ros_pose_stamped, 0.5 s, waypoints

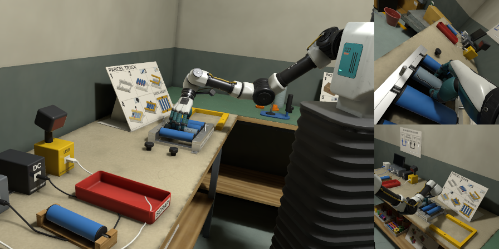R 529 -342 45, 5 9 -99, 49 87 10, 33, tips 15 24 124, 21 72 125, 4 73 125, -13 72 122, -27 71 109. Base. Camera 835 902 479, -24 -92 -30, -97 22 10
pose: {position: {x: 0.5292, y: -0.3422, z: 0.0449}, orientation: {x: 0.254, y: 0.966, z: 0.049, w: 0.015}}
gripper: {position: 0.0334}
thumb: {thumb_x: 0.0152, thumb_y: 0.0244, thumb_z: 0.1242}
index: {index_x: 0.0209, index_y: 0.0725, index_z: 0.1252}
middle: {middle_x: 0.0038, middle_y: 0.0730, middle_z: 0.1251}
ring: {ring_x: -0.0126, ring_y: 0.0724, ring_z: 0.1219}
little: {little_x: -0.0270, little_y: 0.0709, little_z: 0.1092}
base: {forward: 0.0000, left: 0.0000, turn_left: 0.000}

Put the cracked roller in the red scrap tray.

pose: {position: {x: 0.5300, y: -0.3421, z: 0.0839}, orientation: {x: 0.255, y: 0.966, z: 0.049, w: 0.015}}
gripper: {position: 0.0177}
thumb: {thumb_x: 0.0172, thumb_y: 0.0439, thumb_z: 0.1187}
index: {index_x: 0.0208, index_y: 0.0604, index_z: 0.1232}
middle: {middle_x: 0.0037, middle_y: 0.0649, middle_z: 0.1240}
ring: {ring_x: -0.0119, ring_y: 0.0686, ring_z: 0.1212}
little: {little_x: -0.0280, little_y: 0.0688, little_z: 0.1093}
base: {forward: 0.0000, left: 0.0000, turn_left: 0.001}
